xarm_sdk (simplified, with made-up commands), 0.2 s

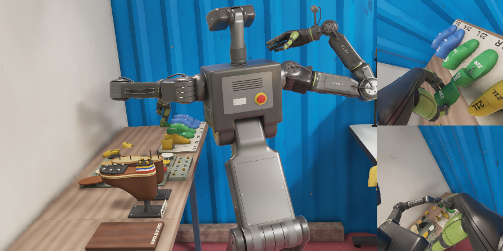R 130 -207 486, -11 91 -40, 98 16 8, 96, tips 15 -12 123, 21 106 124, 4 106 125, -13 107 122, -28 104 102. L 544 262 107, 10 32 -94, -94 34 1, 35, tips 15 -21 124, 24 -72 126, 6 -70 125, -10 -43 56, -22 -41 51. Base. Camera -1520 501 694, 94 -17 -29, -20 -97 -9
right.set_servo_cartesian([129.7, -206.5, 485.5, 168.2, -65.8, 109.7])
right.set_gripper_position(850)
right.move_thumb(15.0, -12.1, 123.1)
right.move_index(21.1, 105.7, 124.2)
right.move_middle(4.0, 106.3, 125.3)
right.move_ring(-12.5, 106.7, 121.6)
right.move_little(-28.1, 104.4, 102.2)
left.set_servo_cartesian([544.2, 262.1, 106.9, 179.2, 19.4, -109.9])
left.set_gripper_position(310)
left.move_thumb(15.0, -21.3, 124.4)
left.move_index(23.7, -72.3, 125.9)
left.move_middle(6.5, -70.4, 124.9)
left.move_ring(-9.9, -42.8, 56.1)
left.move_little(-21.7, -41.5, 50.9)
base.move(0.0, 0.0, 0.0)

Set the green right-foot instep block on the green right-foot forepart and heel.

right.set_servo_cartesian([130.1, -206.9, 485.4, 168.4, -65.8, 109.6])
right.move_thumb(14.9, -12.0, 123.1)
left.set_servo_cartesian([547.0, 217.6, 117.0, 179.1, 19.4, -109.9])
left.set_gripper_position(178)
left.move_thumb(16.1, -32.4, 122.4)
left.move_index(22.9, -64.9, 124.7)
left.move_middle(6.3, -66.9, 123.9)
left.move_ring(-10.3, -42.4, 56.2)
left.move_little(-21.2, -41.3, 51.1)
